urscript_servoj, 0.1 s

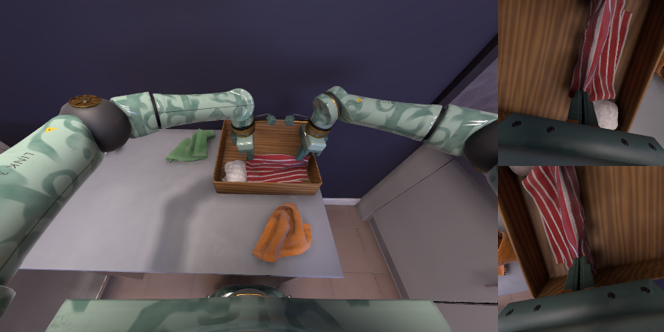R joints 91 37 -97 86 -115 84 -66, 546 -180 889, 3 15 -99, 100 0 3, 2. L joints 93 8 -100 69 116 -83 -6, 550 -5 888, 3 -15 -99, -100 0 -3, 2. Torso joints 309. Base. Head 0 52. Camera 153 0 1338, 62 0 -79, 0 -100 0
servoj([1.5941, 0.6539, -1.6845, 1.5081, -2.0038, 1.4745, -1.1482]) # right
rq_move(251) # right
servoj([1.6273, 0.1475, -1.7509, 1.2101, 2.0192, -1.4409, -0.1058]) # left
rq_move(251) # left
set_torso([0.309])
set_base([0.000, 0.000, 0.0000])
set_head([0.0002, 0.9076])

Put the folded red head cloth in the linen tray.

servoj([1.5647, 0.5946, -1.6855, 1.3746, -1.9793, 1.4569, -1.2187]) # right
rq_move(255) # right
servoj([1.5794, 0.0887, -1.7316, 1.0477, 2.0261, -1.4476, -0.2075]) # left
rq_move(253) # left
set_base([0.000, 0.000, 0.0001])
set_head([0.0021, 0.9068])
